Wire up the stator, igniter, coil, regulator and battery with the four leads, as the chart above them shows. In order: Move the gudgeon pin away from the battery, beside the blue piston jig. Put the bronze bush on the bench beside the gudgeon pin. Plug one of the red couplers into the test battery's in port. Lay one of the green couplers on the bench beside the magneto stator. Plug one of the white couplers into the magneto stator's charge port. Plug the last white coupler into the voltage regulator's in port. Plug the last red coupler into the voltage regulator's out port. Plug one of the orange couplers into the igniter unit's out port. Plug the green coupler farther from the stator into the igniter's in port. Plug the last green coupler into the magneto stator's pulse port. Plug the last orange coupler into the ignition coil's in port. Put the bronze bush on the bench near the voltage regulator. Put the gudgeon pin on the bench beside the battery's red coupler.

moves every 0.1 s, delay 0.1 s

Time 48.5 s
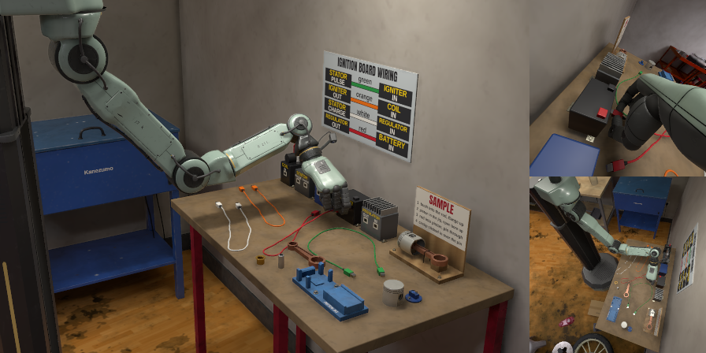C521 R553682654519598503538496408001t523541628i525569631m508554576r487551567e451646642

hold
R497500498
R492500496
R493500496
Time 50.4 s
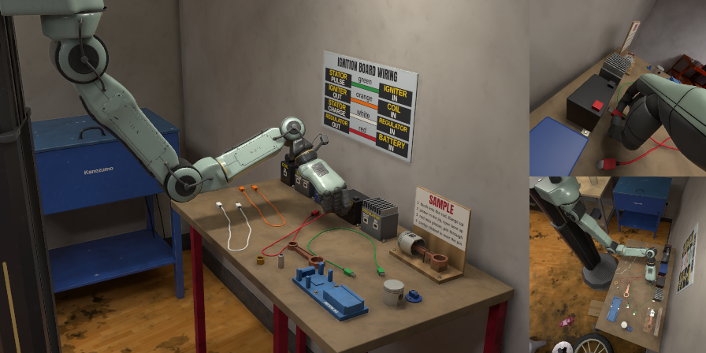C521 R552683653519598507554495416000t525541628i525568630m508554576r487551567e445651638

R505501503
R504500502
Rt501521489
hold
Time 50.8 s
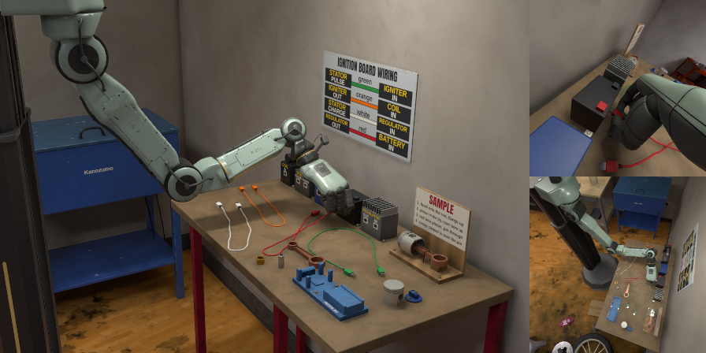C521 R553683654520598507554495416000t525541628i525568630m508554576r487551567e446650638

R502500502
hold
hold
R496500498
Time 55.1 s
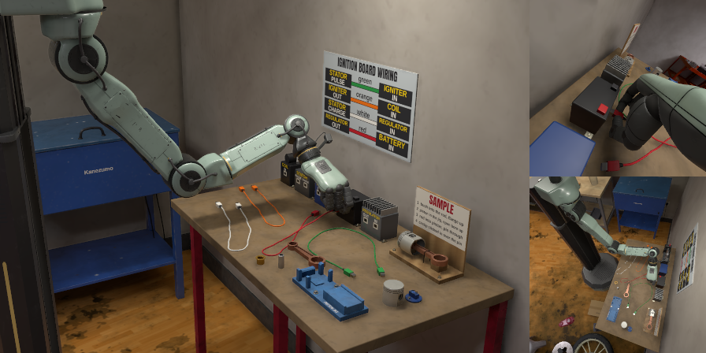C521 R553682654518598504549494413000t522542628i525568630m508554576r487551567e449648640

R492499496
R493500496500500500500
R497500498
hold
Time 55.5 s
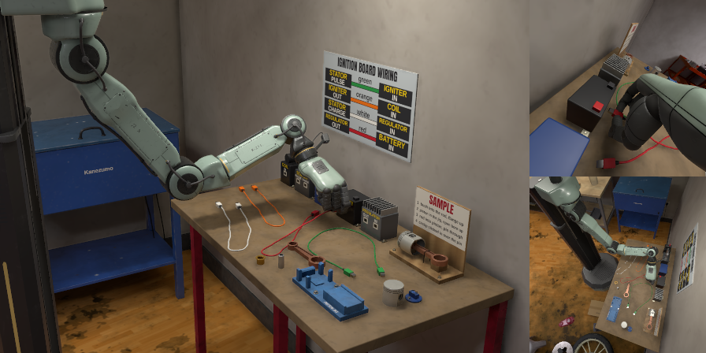C521 R551681653519598504550494413000t523542628i525568630m508554576r487551567e446650639

hold
hold
hold
hold
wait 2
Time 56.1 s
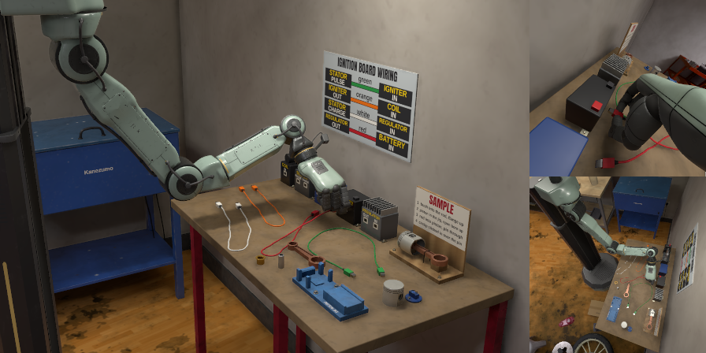C521 R551682653518598504550494413000t523542628i525568630m508554576r487551567e446650639

hold
R502502501
R505505501500500499500
R506504502
R505501502
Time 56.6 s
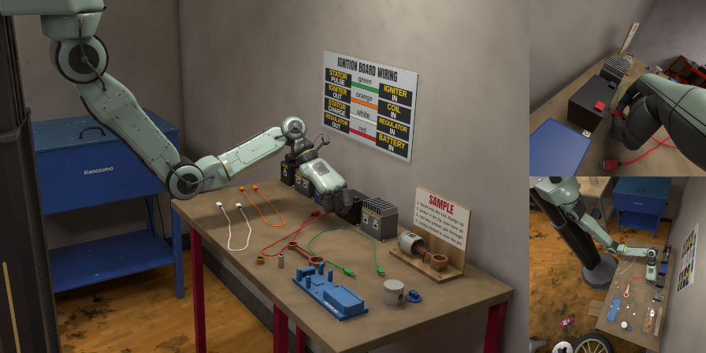C521 R552683654519598504550494413000t523542628i525568630m508554576r487551567e447649639

R505499503
R504500502
hold
hold
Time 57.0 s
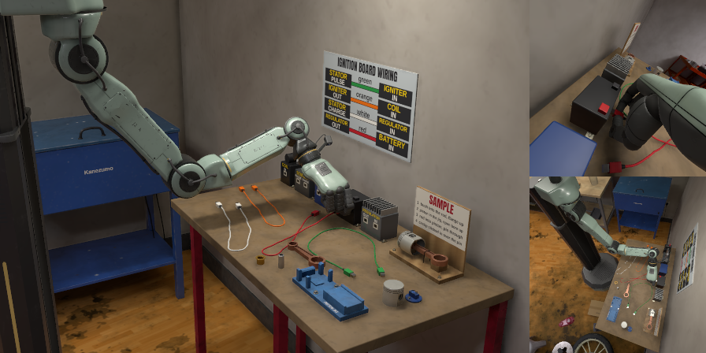C521 R553683654519598504549494413000t522542628i525568630m508554576r487551567e448649640

R497499499
R492499496
R492499496
hold
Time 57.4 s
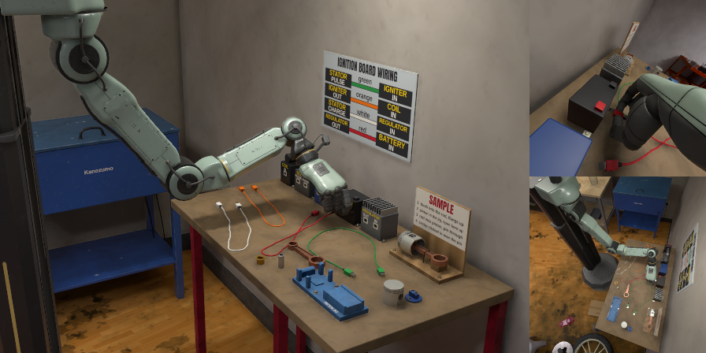C521 R551683653519598504550494413000t522542627i525568630m508554576r487551567e446650639

hold
hold
hold
hold
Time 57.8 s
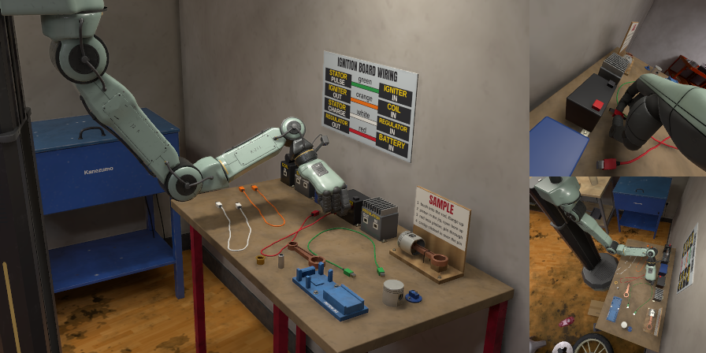C521 R551683653519598504550494413000t522542627i525568630m508554576r487551567e446650639

hold
hold
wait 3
R503499501498503503500
R505498502497506505500
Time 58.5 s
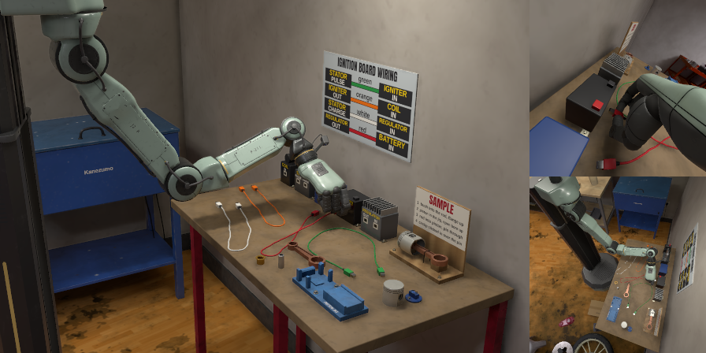C521 R551683653519598503549494413000t522542627i525568630m508554576r487551567e448649640

R506498503498505504500
R505499503
R504499502
R504499502
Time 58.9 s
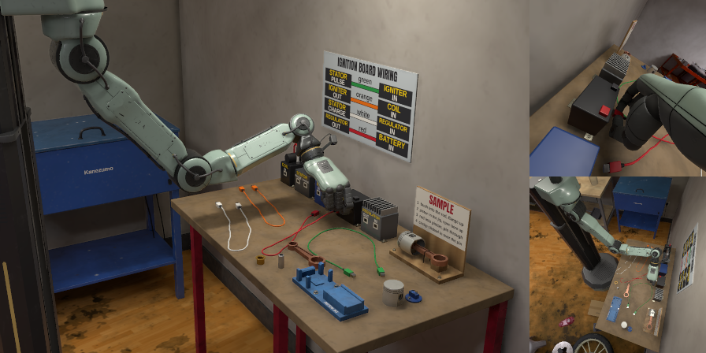C521 R553682654514599500544494411000t522542627i525568630m508554576r487551567e452645642

hold
hold
R502499501500500499500
Rt505519490
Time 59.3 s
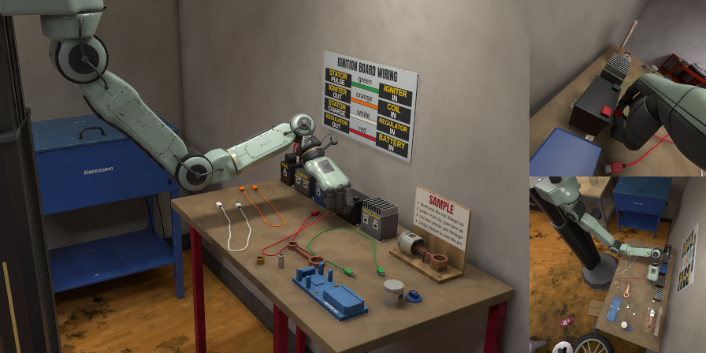C521 R554682654514599500544493410000t521542627i525568630m508554576r487551567e452645642

hold
hold
hold
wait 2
R497499498
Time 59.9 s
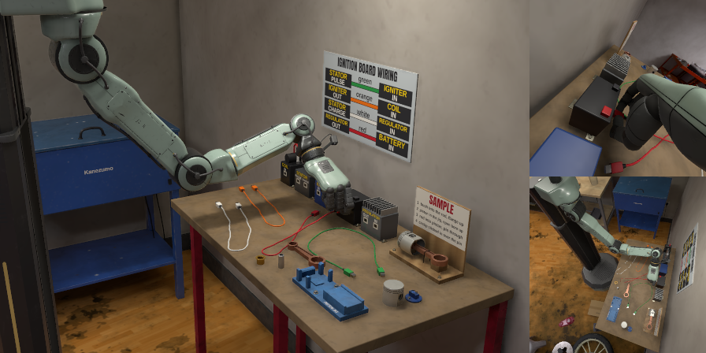C521 R554682654514599500544493410000t521542628i525568630m508554576r487551567e452645642

R492499495
R493499496
hold
hold
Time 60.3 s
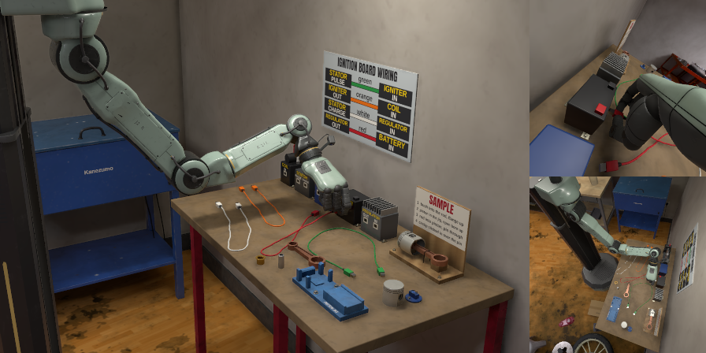C521 R551682653515599500544493411000t522542627i525568630m508554576r487551567e450647641

R500500500
R499500499
R494501497502499497500
R488504494505498493500
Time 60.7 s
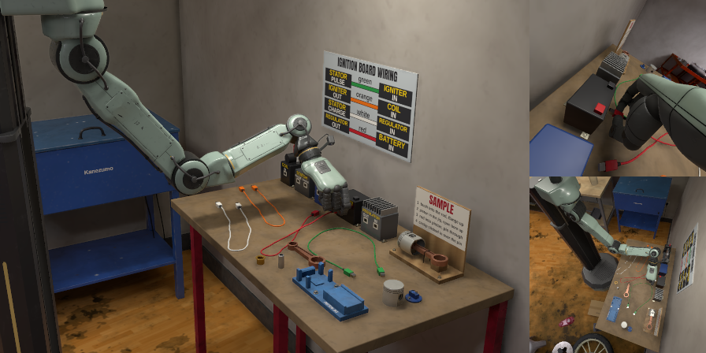C521 R551682652515599500544493411000t522542627i525568630m508554576r487551567e448648640

R484509491508497489500
R483512490510497486500
R488513493509498488500
R495512497507498492500
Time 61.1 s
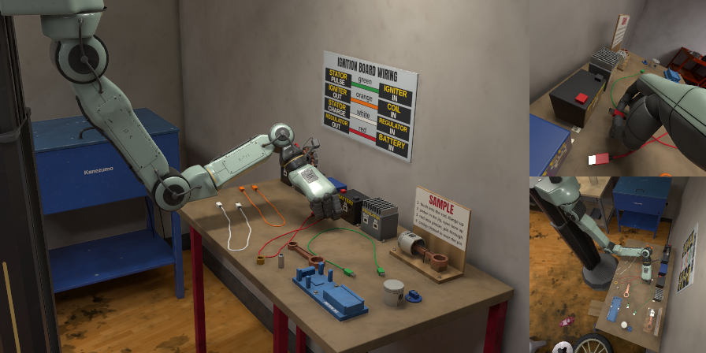C521 R545686649531594513547496412000t522542627i525568630m508554576r487551567e432659631

R500510500503499496500
R501507500501500498500t504515493i503485491
R500504500t501505498i501494497
Rt500499500i501500500
